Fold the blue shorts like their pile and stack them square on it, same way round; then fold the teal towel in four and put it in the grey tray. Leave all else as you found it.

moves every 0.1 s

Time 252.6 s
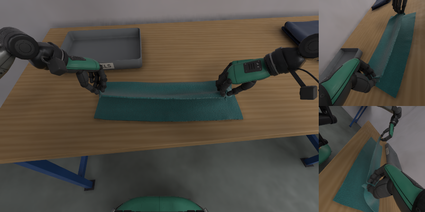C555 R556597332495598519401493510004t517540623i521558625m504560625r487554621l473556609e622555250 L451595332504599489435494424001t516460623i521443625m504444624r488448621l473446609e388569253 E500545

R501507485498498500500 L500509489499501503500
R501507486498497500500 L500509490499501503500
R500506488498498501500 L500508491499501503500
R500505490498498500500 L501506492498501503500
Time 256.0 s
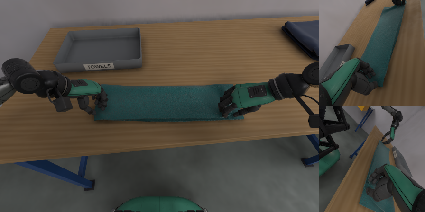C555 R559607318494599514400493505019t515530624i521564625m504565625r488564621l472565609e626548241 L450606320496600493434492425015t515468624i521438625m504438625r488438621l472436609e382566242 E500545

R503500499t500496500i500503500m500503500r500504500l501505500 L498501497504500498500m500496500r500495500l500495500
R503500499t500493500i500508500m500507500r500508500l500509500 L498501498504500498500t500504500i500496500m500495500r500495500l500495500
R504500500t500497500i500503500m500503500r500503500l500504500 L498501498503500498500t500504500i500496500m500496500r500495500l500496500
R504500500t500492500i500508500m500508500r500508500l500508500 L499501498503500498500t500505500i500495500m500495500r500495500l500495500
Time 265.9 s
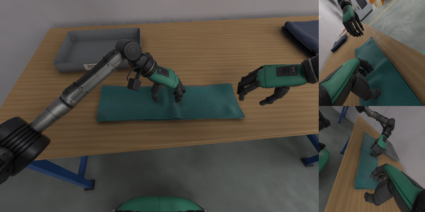C555 R572594323496599511406493533046t515516624i521577625m504577625r488577621l473579610e629536236 L508608333503600500400503499058t515490624i521417626m504417625r487423622l472421609e424579280 E500545

hold
Lt500497500i500502500m500502500
Lt501490500i500505500m500504500
Lt501481498i500510499m500506499
Lt502475496i499513498m500508498r500501500l500501500
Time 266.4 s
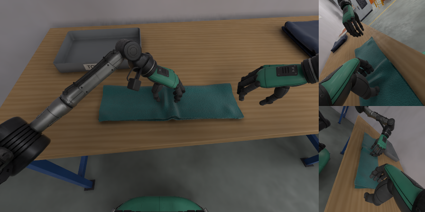C555 R572594323496599511406493532046t515516624i521577625m504577625r488577621l473579610e629536236 L508608333503600500400503499042t515479624i521423625m504421625r487423622l472421609e424579279 E500545

Lt502479496i499513498m500509499r500504500l500504500
Lt501489498m500508500r500507500l500507500
Lt500498500i500505500r500507500
Lt499503501i500501500m500502500r500503500l500502500
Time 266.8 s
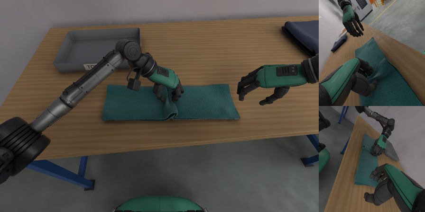C555 R572594323496599511406493532046t515516624i521577625m504577625r488577621l473579610e629536236 L508608333503600500400503499022t516467622i520431624m504429624r487429622l472427609e424579279 E500545

Lt499509502i501497501m500498501r500498500l500497500
Lt499512502i501495501m500496501r500495500l500495500
Lt499512502i501494501
Lt499511502i500495501m500497501
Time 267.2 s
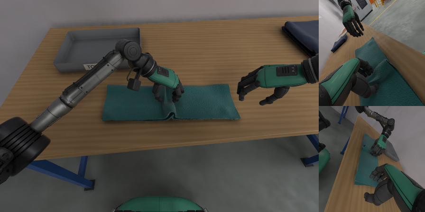C555 R572594323496599511406493532046t515516624i521577625m504577625r488577621l473579610e629536236 L508608333503600500400503499036t515478624i521427625m504426625r487425622l472423609e424579279 E500545

Lt500503501i500498500m500499500r500502500l500502500
Lt500495500i500502500m500501500r500507500l500506500
Lt501488498i500505499m500503499
Lt501483497i500508499m500504499r500504500
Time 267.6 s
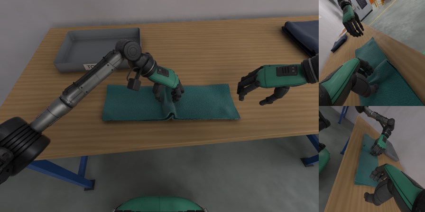C555 R572594323496599511406493532046t515516624i521577625m504577625r488577621l473579610e629536236 L508608333503600500400503499034t515476624i521427625m504426625r487430622l472428609e424579279 E500545

Lt502483496i500509499m500505499l500502500
Lt502483495i500510498m500506499r500502500l500502500
Lt501486495i500510498m500506499r500503500l500503500
Lt501488496m500506499r500504500l500504500
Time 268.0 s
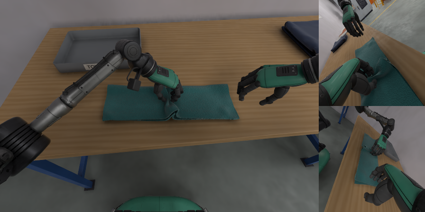C555 R572594323496599511406493532046t515516624i521577625m504577625r488577621l473579610e628536236 L508608333503600500400503499015t517463621i521434624m504431624r487433622l472431609e424579279 E500545

Lt500489496i499508498
Lt501488496i499508498m500505499r500503500l500503500
L499502500t501487496i499509498m500505499
Lr500503500
Lt501486495i500509498m500505499l500502500
Lr500503500
Li500510498m500506499
hold
Lt501485495l501501500
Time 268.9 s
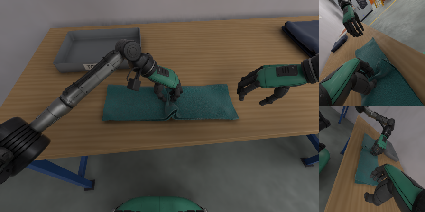C555 R572594323496599511406493532046t515516624i521577625m504577625r488577621l473579610e628536236 L508608333503600500400503499012t516463622i521437625m504435625r487437622l472437609e424579279 E500545

Li500510497m500506498r500503499l501502500
Lt501484494
Lt501484494i500511497
Lm500506498r501503500
hold
Ll500501500
Lt501483494
hold
Lm500506498
Li499512496r500503499
Lt501483493m500507498
Ll500501500
R500499500
R502497500500502500500 L499499500
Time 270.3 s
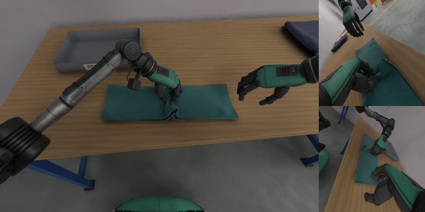C555 R572594323496599511406493532046t515516624i521577625m504577625r488577621l473579610e628536236 L508608333503600500400503499011t516463623i521437625m503436625r487439622l473440609e424579279 E500545

R504495500500504501500 L499495500
R505494500500506501500 L499491500
R506493501500507501500 L500487500m501506498
R507492500500508501500 L500484500
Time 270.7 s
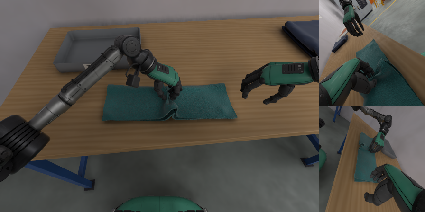C555 R574591323496599511409492540046t515516624i521577625m504577625r488577621l473579610e629532234 L508605333503600500400503499011t516463623i521437625m504437625r487440622l473440609e424578280 E500545

R508491500500508501500 L500483500
R509490501500509502500 L500482500t501482493
R509490501500509502500 L500482499
R509490500500509502500 L500482499m500506498r500502500
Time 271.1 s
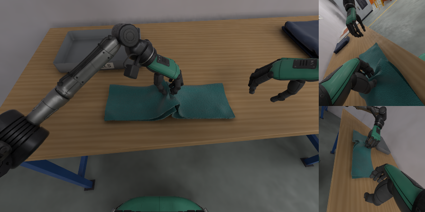C555 R578588323495599511414490550046t515516624i521577625m504577625r488577621l473579610e629525230 L508598333503600500400503499011t517463623i521437625m504437625r487440622l473440609e424576282 E500545

R509489500500509502500 L500482500
R510489501500509501500 L501482500
R509490501500509501500 L500482500r500502499
R509491501500509501500 L500482500
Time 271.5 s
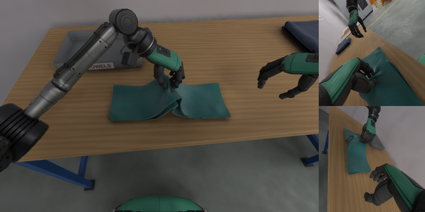C555 R582583324494599512423488563046t515516624i521577625m504577625r488577621l473579610e628519227 L508590333503600500400503499011t516463623i521437625m504437625r487440622l473440609e425573284 E500545

R508491500500509502500 L500483500
R507491500500508502500 L500484500
R507492500500507501500 L500486499
R506493500500506501500 L500488500
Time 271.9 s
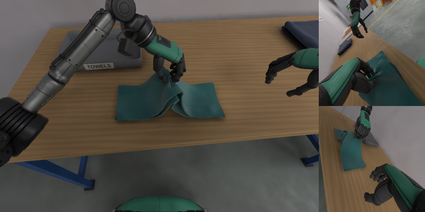C555 R586579324494599513432486572046t515516624i521577625m504577625r488577621l473579610e627514224 L508583333503600500400503499011t516463623i521437625m504437625r487441622l473440609e425570286 E500545

R505494501500505501500 L501490500
R503497500500503500500
R501499500 L500498500
hold
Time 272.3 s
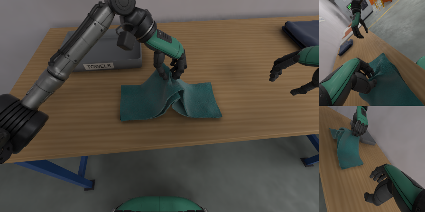C555 R587578324494599513435486575046t515516624i521577625m504577625r488577621l473579610e626512222 L508581333503600500400503499011t516463623i521437625m504437625r487441622l473440609e426569287 E500545

hold
hold
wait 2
L500494500
L500488500
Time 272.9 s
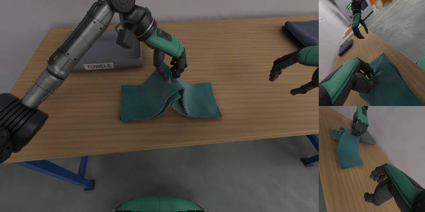C555 R587578324494599513435486575046t515516624i521577625m504577625r488577621l473579610e626512222 L508580333503600500400503499011t516463623i521437625m504437625r487441622l473440609e426569287 E500545

L500483500
L500482500500499499500
L500481500
L499480500
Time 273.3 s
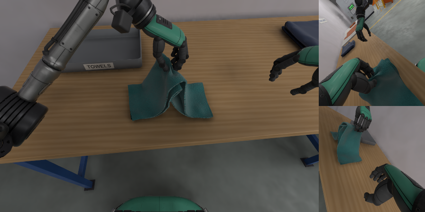C555 R587578324494599513435486575046t515516624i521577625m504577625r488577621l473579610e626512222 L508571333503600500400503498011t516463623i521437625m504437625r487441622l473440609e427566289 E500545

L499478500e500487506
L500478500
L500478501500499500500
L500478501
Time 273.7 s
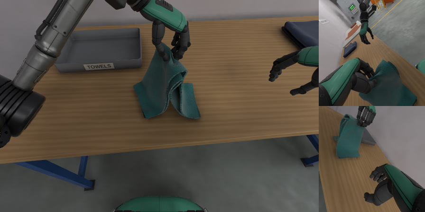C555 R587578324494599513435486575046t515516624i521577625m504577625r488577621l473579610e626512223 L508564333503600500400503498011t516463623i521437625m504437625r487441622l473440609e427561292 E500545

L499477501
L499479501500500499500
L499479501500499499500
L499480501
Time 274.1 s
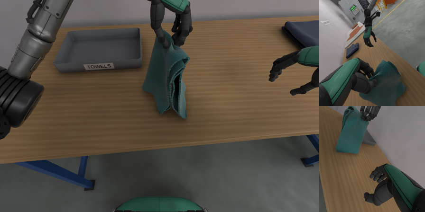C555 R587578324494599513435486575046t515516624i521577625m504577625r488577621l473579610e626512223 L508553334504600500400504497011t516463623i521437625m504437625r487441622l473440609e429556294 E500545

L499480502
L499482502
L498483502500499499500
L498484502
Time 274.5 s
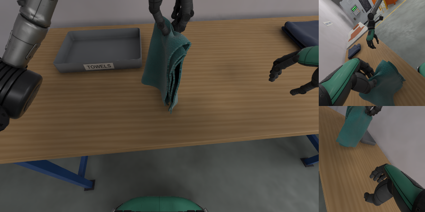C555 R587578324494599513435486575046t515516624i521577625m504577625r488577621l473579610e626512223 L507546335505600500400505496011t516463623i521437625m504437625r487441622l473440609e430551296 E500545

L498486502
L499487502
L499488502
L498489502
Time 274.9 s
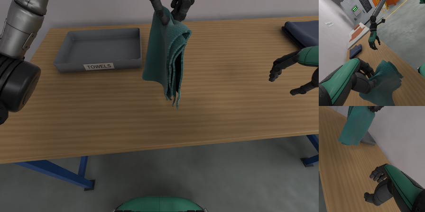C555 R587578324494599513435486575046t515516624i521577625m504577625r488577621l473579610e626512223 L506541336505600500400505496011t516463623i521437625m504437625r487441622l473440609e431548297 E500545

L498490502
L499492502500499499500
L499493502
L499494502
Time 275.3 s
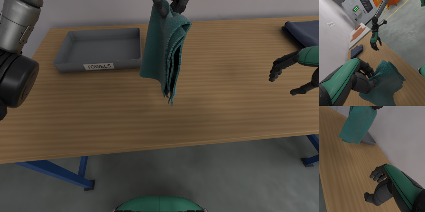C555 R587578324494599513435486575046t515516624i521577625m504577625r488577621l473579610e626512223 L506537337506600500400506495011t516463623i521437625m504437625r487441622l473440609e432546298 E500545

L499496501
hold
hold
hold
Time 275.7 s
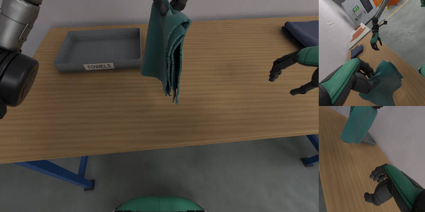C555 R587578324494599513435486575046t515516624i521577625m504577625r488577621l473579610e626512223 L506537337506600500400506495011t516463623i521437625m504437625r487441622l473440609e432545298 E500545

hold
hold
hold
hold
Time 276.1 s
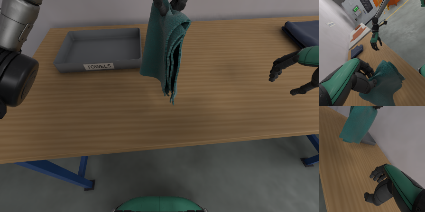C555 R587578324494599513435486575046t515516624i521577625m504577625r488577621l473579610e626512223 L506537337506600500400506495011t516463623i521437625m504437625r487441622l473440609e432545298 E500545

hold
hold
hold
hold
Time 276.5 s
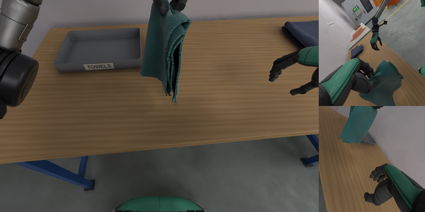C555 R587578324494599513435486575046t515516624i521577625m504577625r488577621l473579610e626512223 L506537337506600500400506495011t516463623i521437625m504437625r487441622l473440609e432545298 E500545

hold
hold
hold
hold
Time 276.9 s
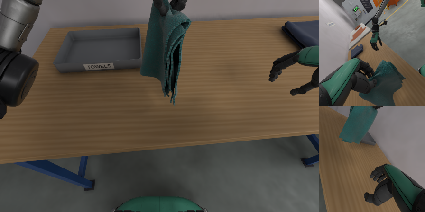C555 R587578324494599513435486575046t515516624i521577625m504577625r488577621l473579610e626512223 L506537337506600500400506495011t516463623i521437625m504437625r487441622l473440609e432545298 E500545

hold
hold
hold
hold
R500495499e502504498 L500495499e501497499
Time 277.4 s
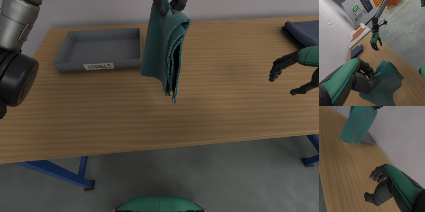C555 R587578324494599513435486575046t515516624i521577625m504577625r488577621l473579610e626512223 L506537337506600500400506495011t516463623i521437625m504437625r487441622l473440609e432545298 E500545

R500487499e504504495 L500487498501500500500e504490497
R501479499501500500500e504498495 L500479497e507482495
R501476499e504492497 L500475498e508478494
R500477499e503489499 L500477499e508478494
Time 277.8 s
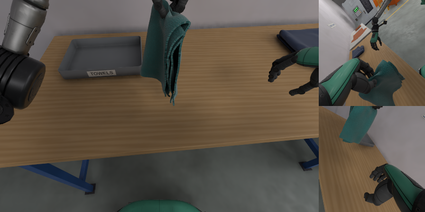C553 R587577327493599514435485575046t515516624i521577625m504577625r488577621l473579610e628518223 L506536339506600501400506495011t516463623i521437625m504437625r487441622l473440609e435544299 E500545

R500483500e502488501 L500483501e506481494
R500491501499500500500e502491502 L500491502e505488495
L499499502e504497498
hold
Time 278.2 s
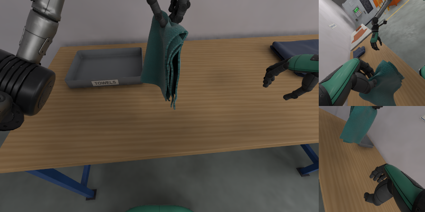C551 R587581331493599513435486575046t515516624i521577625m504577625r488577621l473579610e628523228 L506540344506600501400506495011t516463623i521437625m504437625r487441622l473440609e437548300 E500545

hold
L500498500500500500500
hold
hold
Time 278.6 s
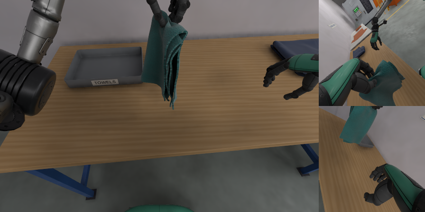C551 R587580330493599513435486575046t515516624i521577625m504577625r488577621l473579610e628523227 L506539343506600500400506495011t516463623i521437625m504437625r487441622l473440609e437548300 E500545

hold
R500500500
hold
hold
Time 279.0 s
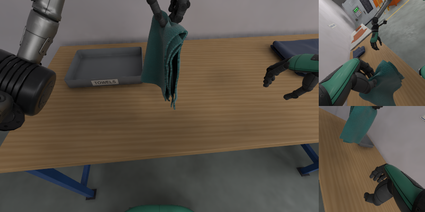C551 R587580330493599513435486575046t515516624i521577625m504577625r488577621l473579610e628523227 L506539343506600501400506495011t516463623i521437625m504437625r487441622l473440609e437548300 E500545

B500501499
L500499499500499500500 B500502497
R499499500 L499499500 B500503495
L498499500500499500500 B499504494
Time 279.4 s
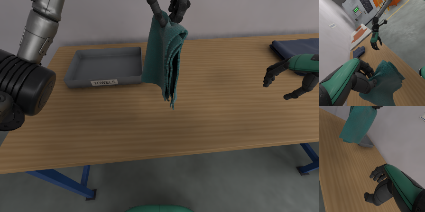C551 R587580330493599513435486575046t515516624i521577625m504577625r488577621l473579610e628523227 L506539343506600501400506494011t516463623i521437625m504437625r487441622l473440609e437548300 E500545

L498499501500498500500 B499505493
L498499500500498500500 B500506492
L498499500500498500500 B500507491
L497500501500498500500 B499507489
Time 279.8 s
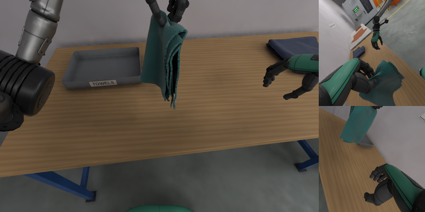C551 R587580330493599513435486575046t515516624i521577625m504577625r488577621l473579610e628523227 L505539344505600501400505492011t516463623i521437625m504437625r487441622l473440609e436548300 E500545

L497500501500497500500 B499508488
L498499500500497500500 B500509487
L498498500500497500500 B500510485
L497499502500497500500 B499511484
